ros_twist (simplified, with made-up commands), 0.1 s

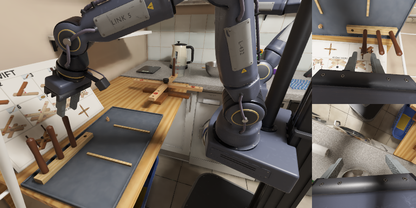R 240 -376 257, 0 0 -100, 72 70 0, 110. L 479 527 177, 42 12 -90, -26 96 0, 34. Base. Camera 30 700 401, 52 -72 -46, -81 -58 -1

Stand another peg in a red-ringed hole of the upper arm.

right_twist: {linear: {x: 0.004, y: 0.002, z: 0.000}, angular: {x: 0.00, y: 0.00, z: 0.00}}
right_gripper: {position: 0.110}
left_twist: {linear: {x: 0.008, y: 0.009, z: -0.016}, angular: {x: 0.00, y: 0.00, z: 0.00}}
left_gripper: {position: 0.034}
cmd_vel: {linear: {x: 0.000, y: 0.000}, angular: {z: 0.00}}
